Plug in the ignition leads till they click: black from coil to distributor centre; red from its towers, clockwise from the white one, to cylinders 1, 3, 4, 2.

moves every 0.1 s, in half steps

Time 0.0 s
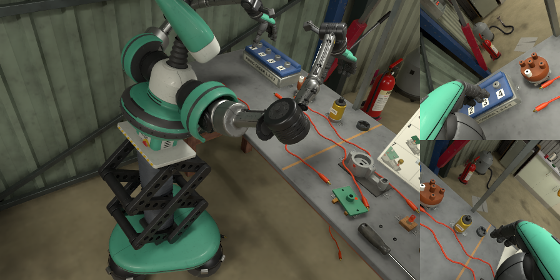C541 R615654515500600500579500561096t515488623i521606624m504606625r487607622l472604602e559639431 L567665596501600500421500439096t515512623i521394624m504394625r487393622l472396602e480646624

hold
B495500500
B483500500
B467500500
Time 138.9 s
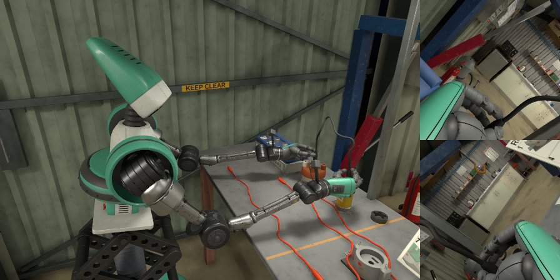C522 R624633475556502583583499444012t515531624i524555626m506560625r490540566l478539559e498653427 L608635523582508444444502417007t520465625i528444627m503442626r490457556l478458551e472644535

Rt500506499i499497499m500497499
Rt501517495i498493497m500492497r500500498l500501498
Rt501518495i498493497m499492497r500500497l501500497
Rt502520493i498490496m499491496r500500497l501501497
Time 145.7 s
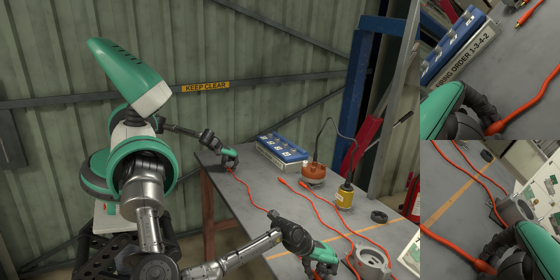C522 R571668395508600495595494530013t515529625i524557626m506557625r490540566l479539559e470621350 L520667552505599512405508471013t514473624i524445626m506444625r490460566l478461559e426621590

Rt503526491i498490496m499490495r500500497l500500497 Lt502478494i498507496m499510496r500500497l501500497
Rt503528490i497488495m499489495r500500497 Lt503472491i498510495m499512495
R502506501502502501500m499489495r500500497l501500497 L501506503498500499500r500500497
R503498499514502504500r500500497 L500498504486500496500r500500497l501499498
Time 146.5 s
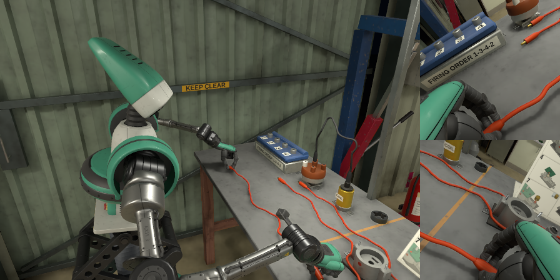C522 R571663396499597525596494528010t514531625i523557626m505556625r490540559l479540553e468625351 L521663551514597482405508469009t514469624i523445625m505445625r490460560l479460554e417614593

R498460504552500516500 L500462496448500484500
R498458510553500519500 L504458491446500483500r500499498l500499498
R494454513549500517500i498487495m500488494r499501499l500501499 L505456489448500484500
R480448515532500512500 L504456495468500488500r500499498
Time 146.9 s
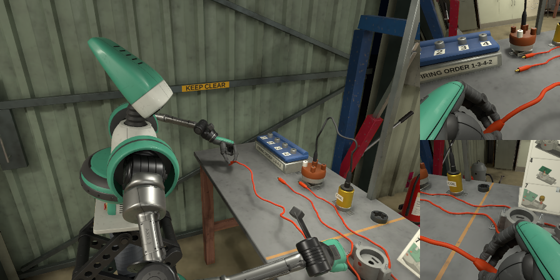C522 R569653400489581558597495526010t514531625i524557626m506556625r490541557l479541552e469629354 L522653548524582449406506466009t514469624i523445625m505445625r490459557l478459551e408607594

R465440520514500504500 L503462503487498494500
R452426525512496503500r500502499l500501499e476502496 L503468508491496496500
R449412528522496505500e478506499 L505472513487494494500
R447404536528498506500e481512503 L509474519484494491500
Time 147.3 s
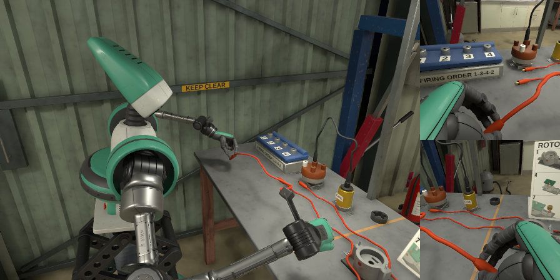C522 R559636405486572568596494526010t514531625i524557626m506556625r490543556l478542551e465631354 L523646550529577443407507463009t514469624i523445625m505445625r490458556l478459551e406604594

R448404545530500506500e484516506 L509478524482494490500
R452406556529504508500e489514506 L512478527482492490500
R456408566529508508500e494510504 L513478530480492491500
R464416578527510507500e497504501 L515480531481492489500
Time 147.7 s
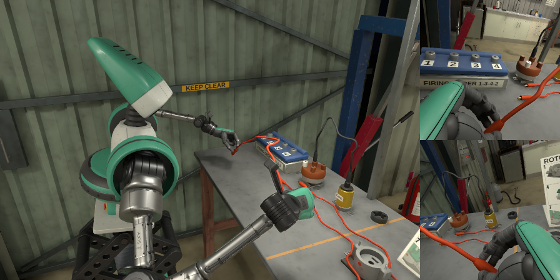C522 R550616419486556582598494521010t514531625i524557626m506556625r490543556l478542551e462634355 L526641556537566435410508457009t514469624i523445625m505445625r490458556l478459551e404602594

R474426591525514507500 L517478536479490489500
R488440604525520507500 L519476537477490488500
R500460611524524506500 L518478538477490488500t502476491r499499499l500499500
R513480610522526505500 L518478538477490488500
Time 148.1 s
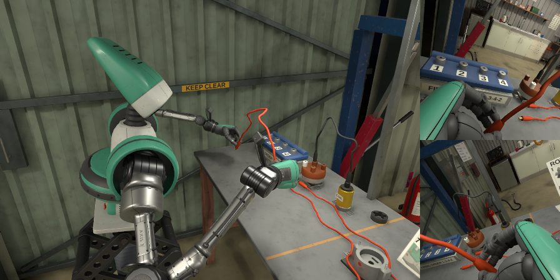C522 R549604441497542591600496505010t514531625i524556626m506556625r490543556l478542551e465630353 L530636563547551428414508449009t514469624i523445625m505445625r490457556l478458551e404601594

R526498607520528504500 L519480537477490488500
R527510590518526503500 L515484531481492489500
R524516571515524500500 L511488524484494491500
R524518556511522500500 L510490517488494493500
